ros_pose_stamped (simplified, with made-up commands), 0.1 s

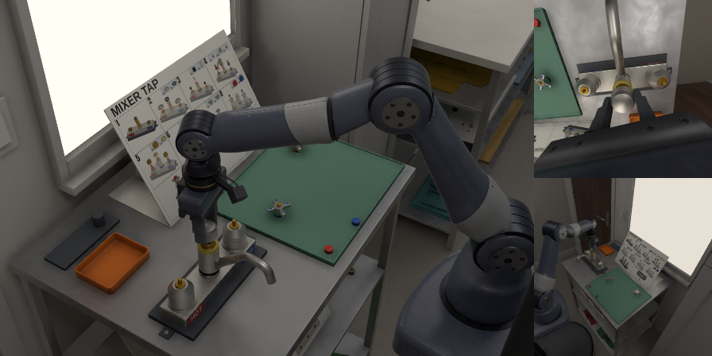R 513 306 1011, 0 0 -100, -32 95 0, 39. Base. Camera -145 928 1917, 48 -59 -65, -77 -64 1
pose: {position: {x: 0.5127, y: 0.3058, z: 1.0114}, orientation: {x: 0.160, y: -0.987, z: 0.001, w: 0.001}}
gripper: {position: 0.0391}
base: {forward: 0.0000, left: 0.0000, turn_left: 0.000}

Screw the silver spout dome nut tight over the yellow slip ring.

pose: {position: {x: 0.5127, y: 0.3063, z: 1.0095}, orientation: {x: 0.160, y: -0.987, z: 0.001, w: 0.001}}
gripper: {position: 0.0232}
base: {forward: 0.0002, left: 0.0001, turn_left: 0.000}
